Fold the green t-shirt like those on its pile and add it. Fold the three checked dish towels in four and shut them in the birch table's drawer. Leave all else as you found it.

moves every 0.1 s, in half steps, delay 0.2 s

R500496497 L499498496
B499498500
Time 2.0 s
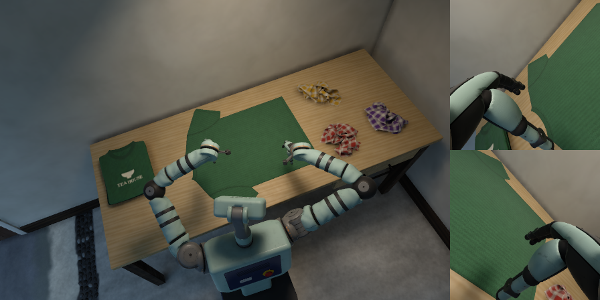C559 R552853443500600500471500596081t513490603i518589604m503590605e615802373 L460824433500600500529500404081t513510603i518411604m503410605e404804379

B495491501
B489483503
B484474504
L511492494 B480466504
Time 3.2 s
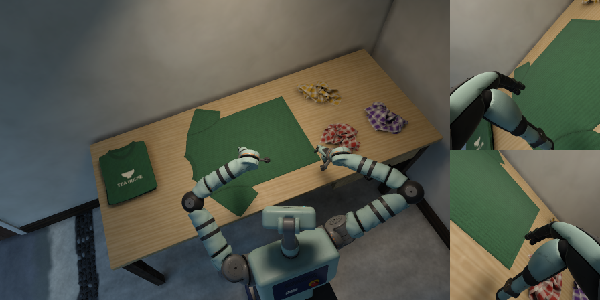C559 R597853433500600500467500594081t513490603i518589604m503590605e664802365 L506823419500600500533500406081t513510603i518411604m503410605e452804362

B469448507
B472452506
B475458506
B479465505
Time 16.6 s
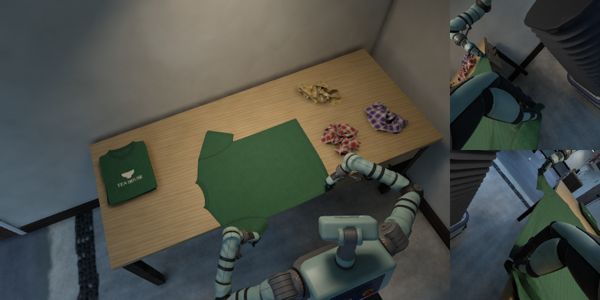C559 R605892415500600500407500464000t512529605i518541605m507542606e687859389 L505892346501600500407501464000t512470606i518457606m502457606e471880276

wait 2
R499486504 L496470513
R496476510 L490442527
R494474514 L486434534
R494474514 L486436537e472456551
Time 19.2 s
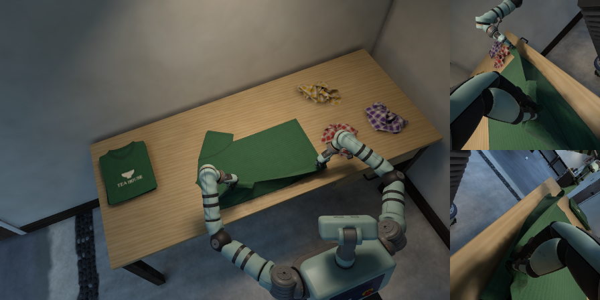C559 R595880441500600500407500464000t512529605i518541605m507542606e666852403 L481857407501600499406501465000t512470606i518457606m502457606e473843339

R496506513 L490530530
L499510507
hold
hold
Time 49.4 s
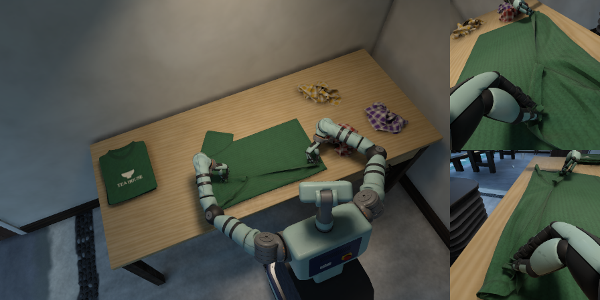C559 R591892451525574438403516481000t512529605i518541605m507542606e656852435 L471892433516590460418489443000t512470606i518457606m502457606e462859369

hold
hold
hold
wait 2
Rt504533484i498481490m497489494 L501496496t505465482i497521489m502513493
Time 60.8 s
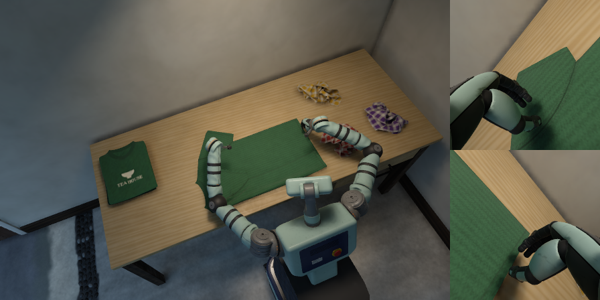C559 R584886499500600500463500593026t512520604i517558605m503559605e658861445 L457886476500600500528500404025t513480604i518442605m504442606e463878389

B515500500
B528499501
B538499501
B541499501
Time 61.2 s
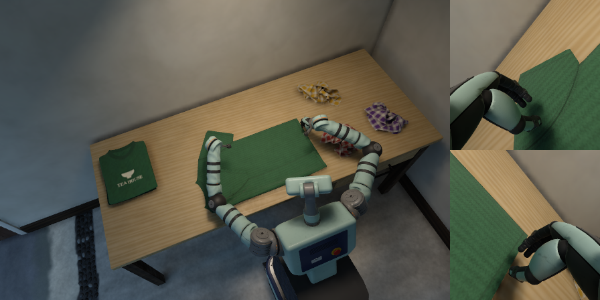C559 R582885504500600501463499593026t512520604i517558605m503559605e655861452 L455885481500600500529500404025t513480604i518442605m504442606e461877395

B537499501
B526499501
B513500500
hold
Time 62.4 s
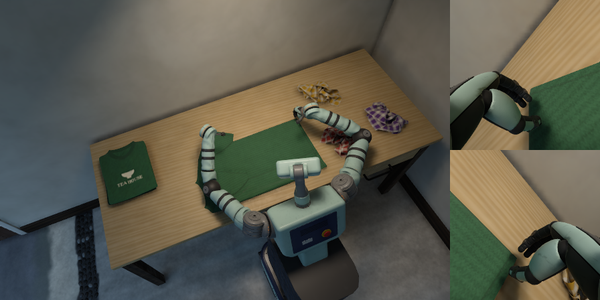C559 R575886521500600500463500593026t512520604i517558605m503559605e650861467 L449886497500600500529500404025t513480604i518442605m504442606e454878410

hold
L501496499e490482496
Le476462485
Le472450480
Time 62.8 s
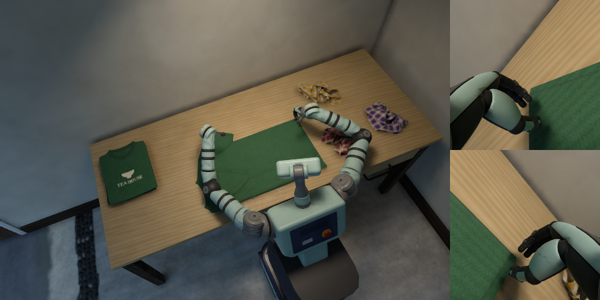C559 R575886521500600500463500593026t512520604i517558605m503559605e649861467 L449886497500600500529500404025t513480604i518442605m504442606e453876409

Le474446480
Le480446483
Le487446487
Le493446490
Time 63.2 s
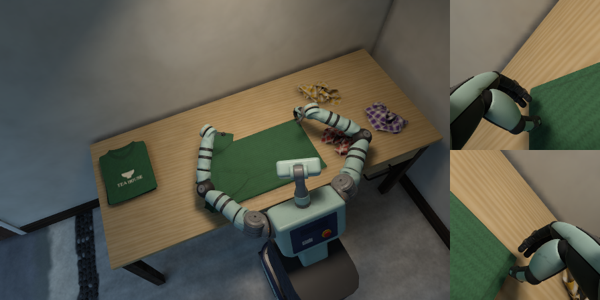C559 R576886521500600500463500593026t512520604i517558605m503559605e650861467 L449886497500600500529500404025t513480604i518442605m504442606e447864404

L501496496e499448493
Le503450497
Le506450497
Le508454500
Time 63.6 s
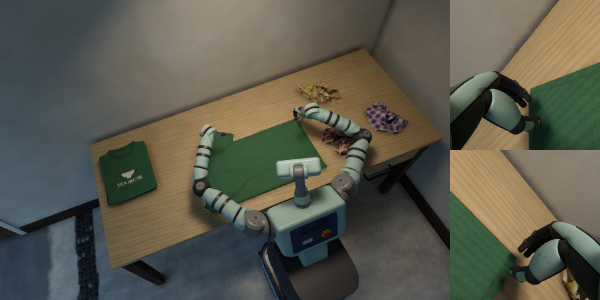C559 R576886521500600500463500593026t512520604i517558605m503559605e650861467 L449886497500600500529500404025t513480604i518442605m504442606e445852401

hold
hold
Le506498506
hold
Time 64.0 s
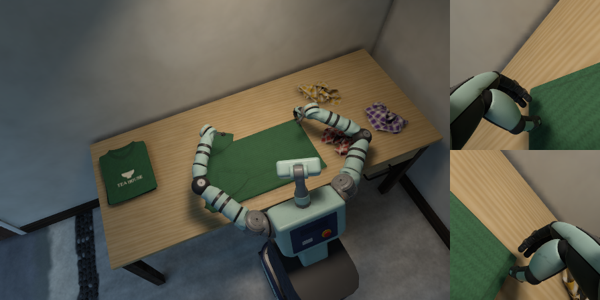C559 R576886521500600500463500593026t512520604i517558605m503559605e649861467 L449886497500600500529500404025t513480604i518442605m504442606e446846400

hold
R501508501 L496510521500496500500
R501518507 L489522545500492500500
R500524508 L490526547500490500500
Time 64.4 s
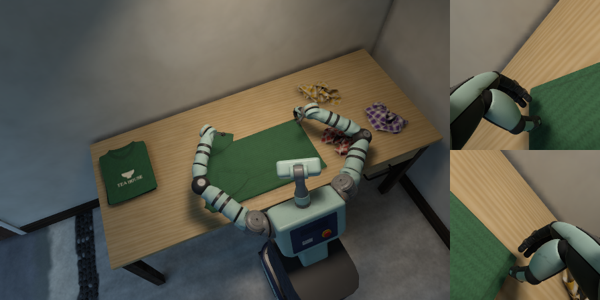C559 R576887521500600500463500593026t512520604i517558605m503559605e650862467 L448887500500600500531500405025t513480604i518442605m504441606e447845402

R500522506 L493522535501490501500
R501518501 L495520523501494501500
R501516499 L497518511
R501516499 L499516507
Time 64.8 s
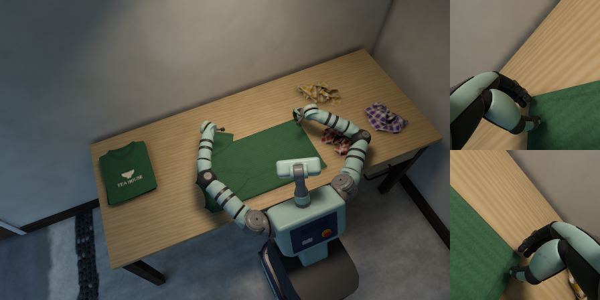C559 R576892523500600500463500593026t512520604i517558605m503559605e650864467 L446892508500600499536499407025t513480604i518442605m504441606e454850411

R501514499 L499516504
R501512499 L500512500
R501508499 L500508497
R500504497 L501506496500498500500
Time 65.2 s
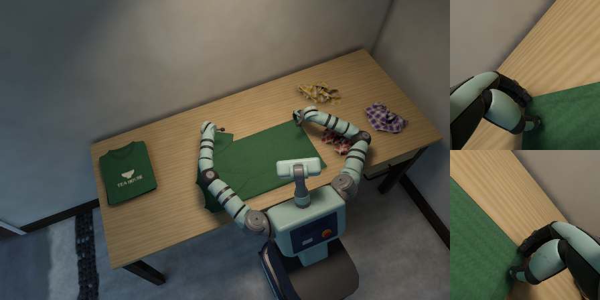C559 R576896523500600500463500593026t512520604i517558605m503559605e650866467 L446897509500600500536500407025t513480604i518442605m504441606e455852413

R500504497 L501504496
R499502499 L501504496500500500500
hold
hold
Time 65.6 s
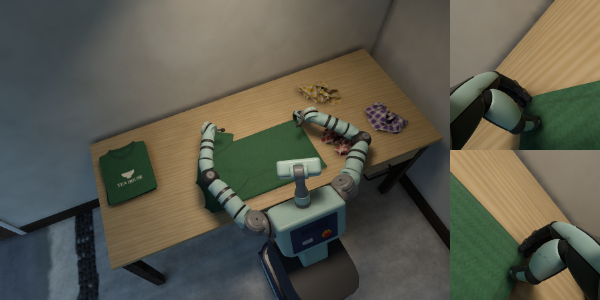C559 R576897523500600500463500593025t512520604i517558605m503559605e650867467 L446897509500600500537500407025t513480604i518441605m504441606e456853413

R501502496t501502501i500497500m500498501 L503504494t500498500i500502500m500503499
R501502493t501504500i500495500m500496500 L503504491t500496500i500505500m500506500
R501502493t500504500i500495500m500495500 L503504491t500496500
R501502493t500504500i500494500m500495500 L503504491t500496500i500505500m500505500
R501502493i500494500m500495500 L503504491i500505500m500505500
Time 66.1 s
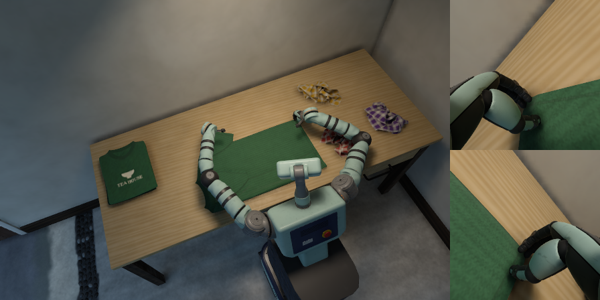C559 R576897522500600501463499593020t512523604i517555605m503556605e650867466 L446897509500600501537501407020t513477604i518443605m504445605e455852412

R503502491t501503500i500494500m500495500 L501504490t500497500i500505500m500505500
R503502491t501504500i500494499m500495500 L503504489t500497500i500505500m500505500
R501502493i500493499m500495500 Lt500497501i500506500m500506500
Rt500503501m500495501 L501504493t500497501i500506500m500506500
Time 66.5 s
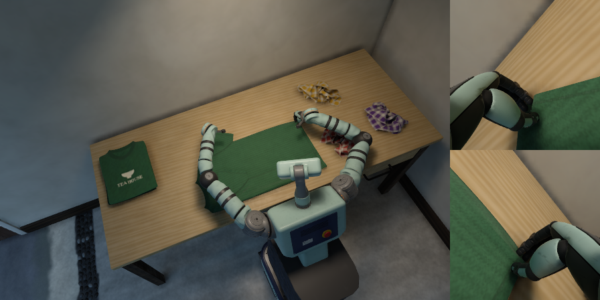C559 R577897521500600501463499593009t512528604i517549606m503550605e652866466 L446897507500600501536501407010t513473604i518449605m504451606e453852410

R500502497t500503500i500495500m500495500 Lt500496500i500506500m500506500
Rt500504500i500495500m500495500 Lt500494500i500506500m500506500
Rt500506500i500494499m500494500 Lt500494500i500506499m500506500
Ri500496499m500494500 Lt500493500i500507498m500504499
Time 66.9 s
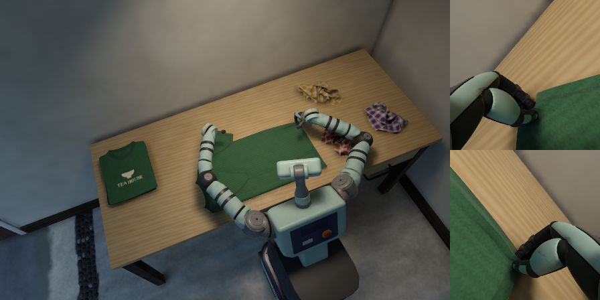C559 R577897520500600501463499593001t512530605i518544606m503544606e652866466 L447897507500600500537500407000t513469605i518455606m503458606e453852410

Rt501509497i499493497m501497498 Lt500491498m500504498
Rt503522491i498485493m501492495 Lt502479492i498515494m501508496
Rt504532484i497478488m501488493 Lt504469484i497521489m501510494
Rt505534482i497476487m501487493 Lt505468482i496520489m501510494
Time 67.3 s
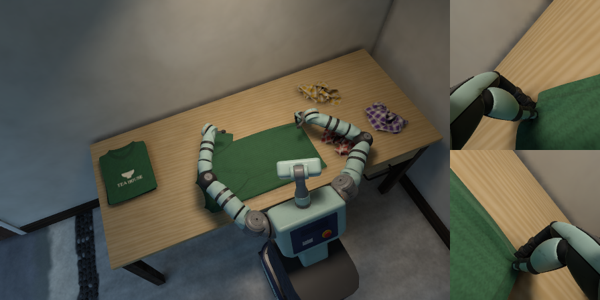C559 R577897520500600501463499593000t512531605i518543606m503542606e652866466 L447897507500600500537500407000t512466606i518459605m503462605e453852410

Lt505471483
hold
Li497517490
hold
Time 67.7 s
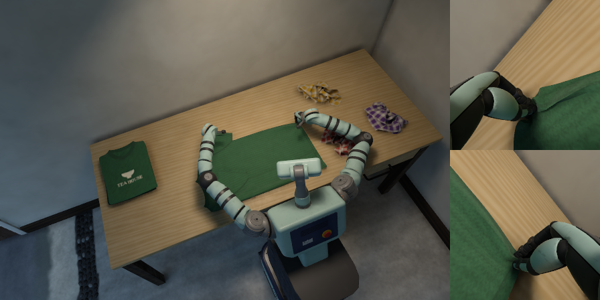C559 R577897520500600501463499593000t512531605i518542606m504541606e652866466 L447897507500600500536500407000t511460603i518463604m503463605e453852410

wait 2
R501498496501502501500 L501496496
R503490494506500503500 L503488494
R503486494509500503500 L504478490
R503482491509500503500 L506470483503500500500
R503484489507500504500 L508468474506500503500t505474485
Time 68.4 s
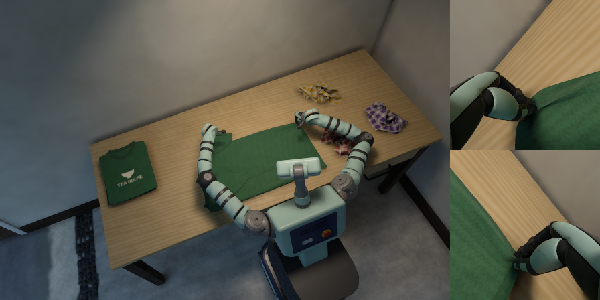C559 R577896520499600504463496593000t512531605i518542606m504541606e653866465 L447895506500600500537500407000t511460603i518463604m503463605e452851409

R503486489509500503500 L511466469506500503500
R503488489509500503500 L515464462507500501500e480474469
R504490487509500503500 L519462455507500501500
R506488486509500503500 L521460448507500501500
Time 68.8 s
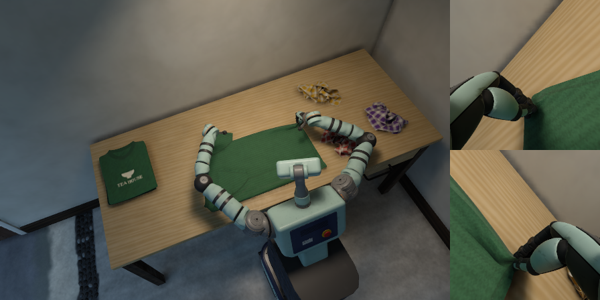C559 R578893518496599510464489592000t512531605i518542606m504541606e656865463 L449888500498600505537505407000t511459603i518463604m503463605e447845402

R506488486507500504500 L521458445506500503500t501504501i500496501m500495500
R506490486507500504500 L519458443506500503500
R506492486509500503500 L521460445507500501500t502501500i500498500m500497500
R506490486509500503500 L521462448507500501500t502486494i499510496m500503499
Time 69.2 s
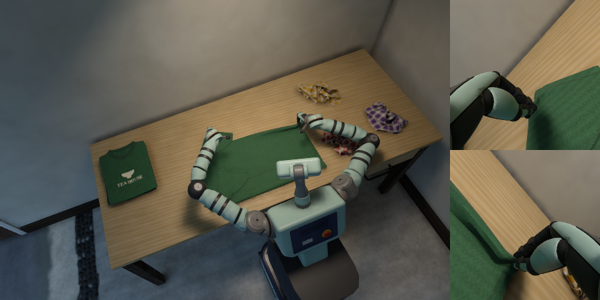C559 R579891516493598516464482592000t512531605i518542606m504541606e660864461 L454880489496599510536511408000t511461603i518458605m503461604e442840390

R506490486510500504500 L519464449506500503500t501492496i499508497m500501499
R506490486511500506500 L518464450506500503500t500501500i499501500m500499501
R507490484511500506500 L518466450507500501500t500505501i499497501m500498501
R507490484511500503500 L518466450509500503500t500501500i500499500m500499501
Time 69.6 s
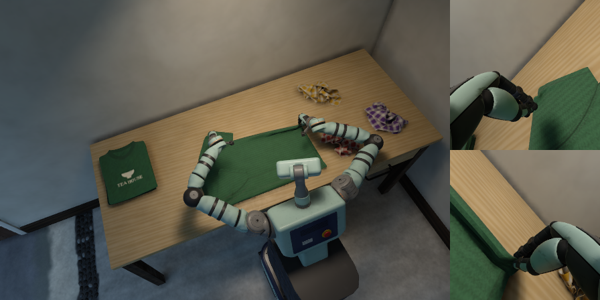C559 R580889513490596525465473590000t512531605i518542606m504541606e663863458 L458871477493598517536518409000t511460603i519459605m503460605e438836380

R507492482511500503500 L518466450507500504500t500501500i500501500
R507490482511500506500 L518468450506500503500m499499501
R506490483510500504500 L518470453506500503500t499501500i500501500
R504494490507500501500 L511482472
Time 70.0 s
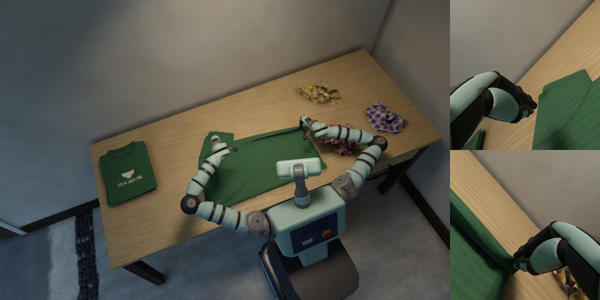C559 R581888510487594532466465587000t512531605i518542606m504541606e667861455 L462865467491597522536524410000t512460602i519458606m503460605e437834371

R501498496 L504492490t499503500i500499500m500498501
hold
L500498500t499502500i501499500
Lt499501500
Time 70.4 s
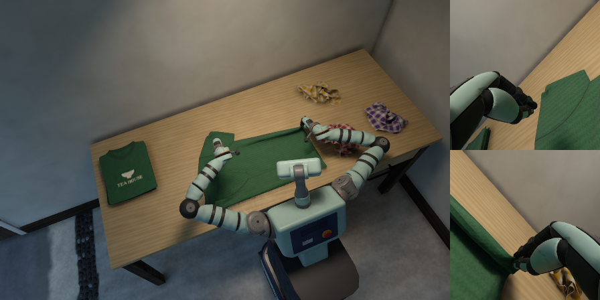C559 R581887509487593535466462586000t512531605i518542606m504541606e668861454 L463863464490597524535526410000t511461602i519459605m503460605e436834369

Lm499498501
R500494497
L500496500t499501500
R501496499
hold
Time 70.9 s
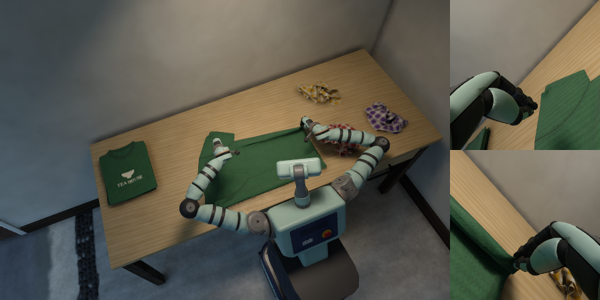C559 R581887509487593535466462586000t512531605i518542606m504541606e668861454 L463863464490597524535525410000t511461602i520460605m502460605e436834369

Lt498501500
Li501497501
hold
L499500501t499502500i502497501m499498501
L490516530497504497500t498507501i502494502m499493502
L483536562491508497500t498519501i501483503m499484502e507510552
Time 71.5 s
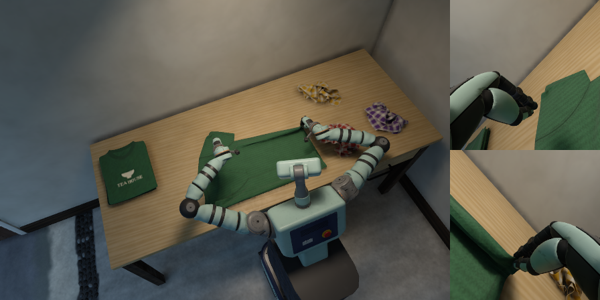C559 R581887509487593535466462586000t512531605i518542606m504541606e668860454 L463863464490597524535525410000t511461602i520459605m502459605e436834369

L478546577490510499500t498526501i501478502m499478502
L478546577490510499500t500521500i499480500m501482500
L479544569490510499500t501512500m501489498
L482542564491510497500t502504501i498493498m502496499
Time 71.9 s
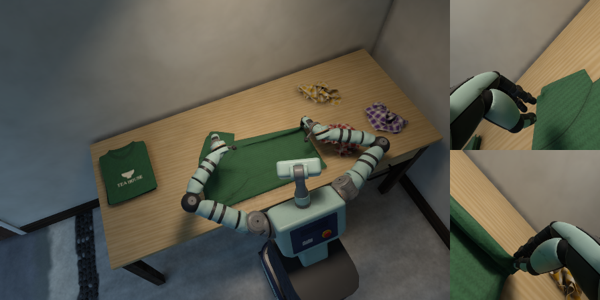C559 R581887509487593535466462586000t512531605i518542606m504541606e668861454 L459871478493598518530519407026t509481603i522443609m501441608e439837381

L482542561491508497500i498498498m501499499
L483544557491508497500t501499501
L485544555493508499500t501499500
L485542555493508499500m501500500
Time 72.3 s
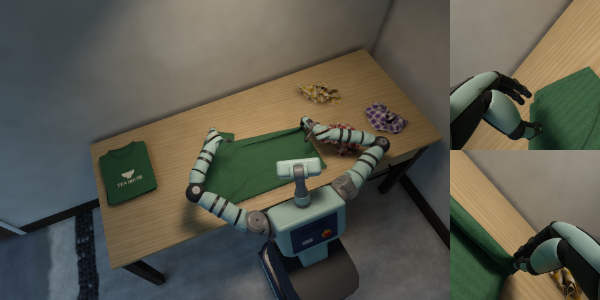C559 R581887509487593535466462586000t512531605i518542606m504541606e668860454 L455881492497599510524510404041t511488604i519434606m502435606e443843394

L486540548493508499500i499500500
L489536537494508500500t501499501
L494530520497504500500i499501500
L499524504499502499500t501499501
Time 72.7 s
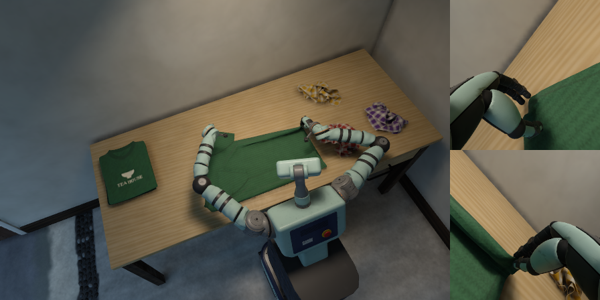C559 R581887509487593535466462586000t512531605i518542606m504541606e668860454 L452891503499600504518504402040t511487604i518434606m503435606e449849405

L500518497
L500512497
L500510497
L501506496
